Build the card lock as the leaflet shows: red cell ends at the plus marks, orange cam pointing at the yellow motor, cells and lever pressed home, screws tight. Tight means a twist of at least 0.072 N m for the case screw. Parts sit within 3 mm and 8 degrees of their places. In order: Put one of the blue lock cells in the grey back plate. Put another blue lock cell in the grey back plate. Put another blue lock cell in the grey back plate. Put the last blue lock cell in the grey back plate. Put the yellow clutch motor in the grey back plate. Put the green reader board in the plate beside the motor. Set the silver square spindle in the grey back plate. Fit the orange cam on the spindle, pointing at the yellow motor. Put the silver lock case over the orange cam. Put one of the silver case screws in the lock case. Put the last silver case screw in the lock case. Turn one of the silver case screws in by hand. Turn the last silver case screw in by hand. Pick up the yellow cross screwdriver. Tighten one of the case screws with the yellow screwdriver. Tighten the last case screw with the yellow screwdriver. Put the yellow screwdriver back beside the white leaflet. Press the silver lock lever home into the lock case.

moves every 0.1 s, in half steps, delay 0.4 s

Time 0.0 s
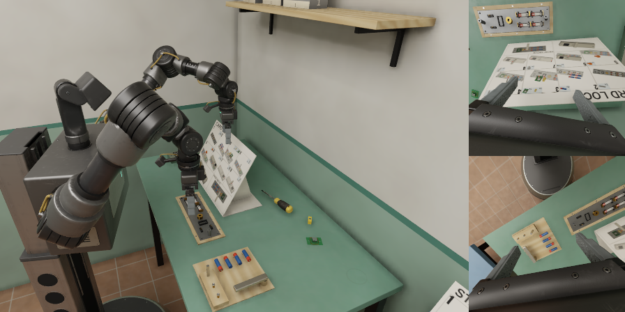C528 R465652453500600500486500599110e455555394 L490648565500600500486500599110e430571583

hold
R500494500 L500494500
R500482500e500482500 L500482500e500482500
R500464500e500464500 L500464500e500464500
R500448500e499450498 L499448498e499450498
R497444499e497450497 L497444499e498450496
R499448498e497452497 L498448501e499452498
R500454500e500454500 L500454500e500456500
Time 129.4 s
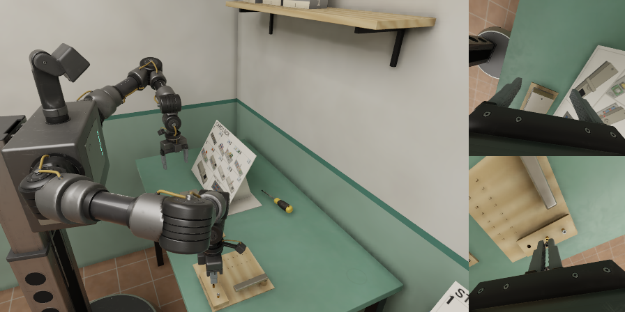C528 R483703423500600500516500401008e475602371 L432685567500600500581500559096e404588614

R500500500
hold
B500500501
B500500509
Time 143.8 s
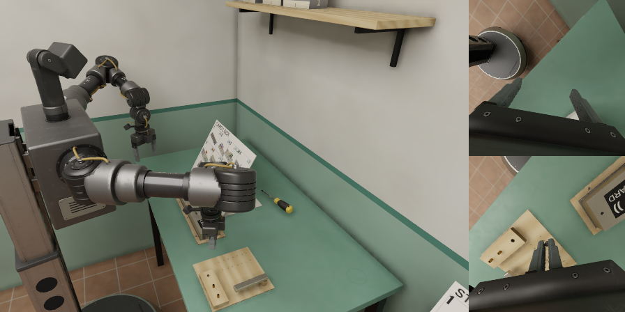C528 R480701459501600500501500600008e500605409 L393684587500600500556500583096e351588621

R496502528503490501500
R499504509
R500502500500500500500
R500502500
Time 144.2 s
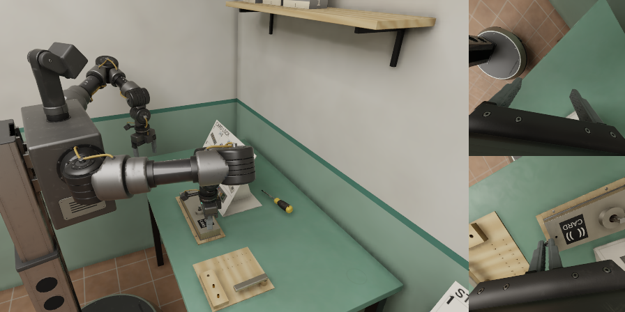C528 R476702483500600499473501596008e500605435 L393685587500600500556500583096e351588621

hold
hold
hold
hold
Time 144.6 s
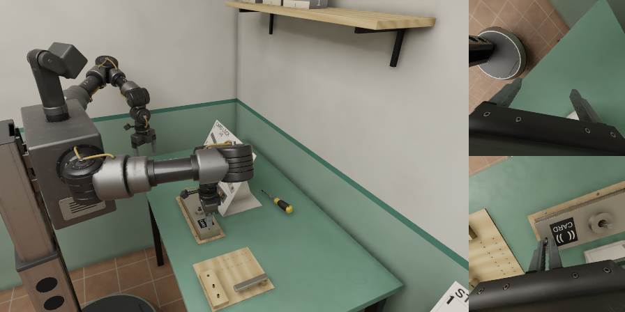C528 R475702486500600500469500595008e499606438 L393684587500600500556500583096e351588621

hold
hold
R500500500
hold
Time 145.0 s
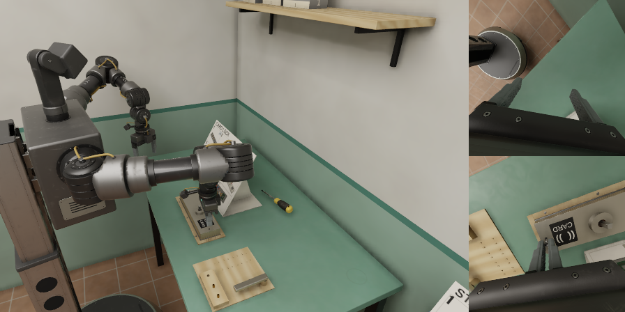C528 R475702486500600500469500595008e499606438 L393685587500600500556500583096e351588621

hold
R501506497
R501510497
R499516498
R500518500
R500518500
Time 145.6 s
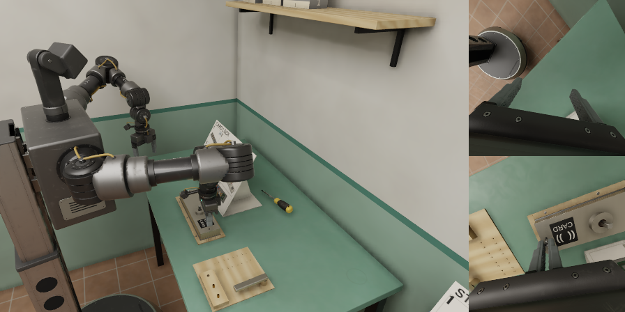C528 R475702486500600500469500595008e499606438 L393685587500600500556500583096e351588621

R500516500
R500510500
R500506500
hold
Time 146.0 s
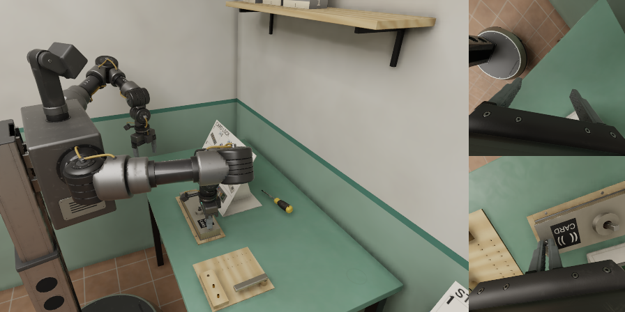C528 R475706486500600500469500595008e499608438 L393685587500600500556500583096e351588621

hold
L511500491500496500500
L526500480500490500460
R499502498501500502500 L557500459500480500460
L584500441500468500460
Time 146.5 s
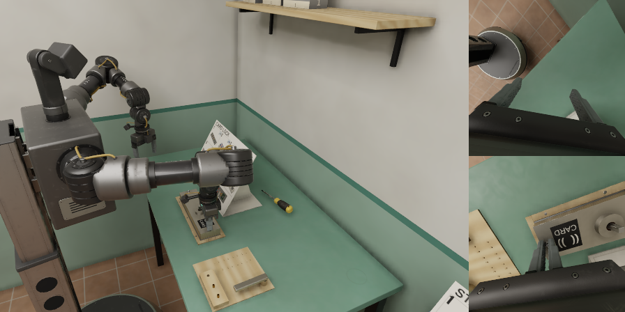C528 R475708486500600500469500595008e499610438 L393684587501600500556500583096e351588621

L604500426500458500500e631488450
L610498420500452500460e631490439
L611498419500448500460e623496431
L613500418500446500465e616504425
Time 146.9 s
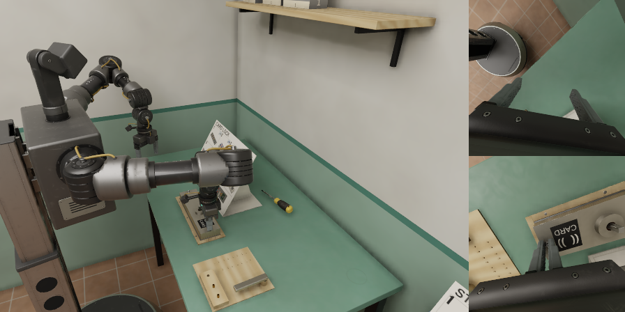C528 R475708486500600500469500595008e499610438 L398685583501600500550500587096e358587620

L612506421499446498500e605512424
L608516420499448498500e596522423
L594534430499454498500e583536429
L580552443499460498500
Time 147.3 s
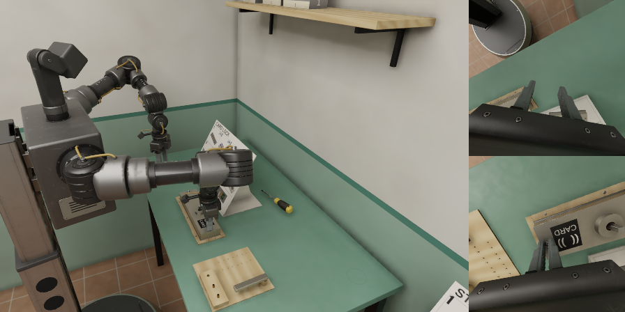C528 R475708486500600500469499595008e500610438 L419684568500600500521500598038e384586608

L554562462499468498500
L527558482500478500500
L509540496500488500500
L501522502
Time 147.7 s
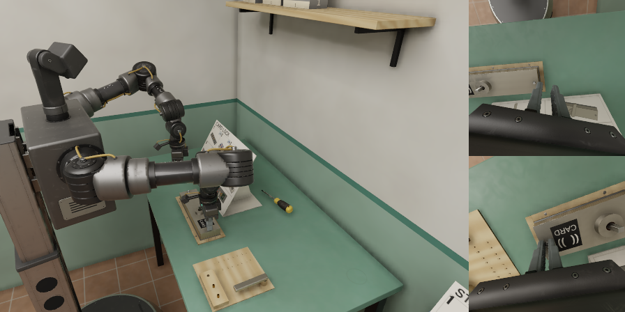C528 R475708486500600501469499595008e500610438 L440688553500600500486500599018e404590593

L498510501
hold
hold
L500500500
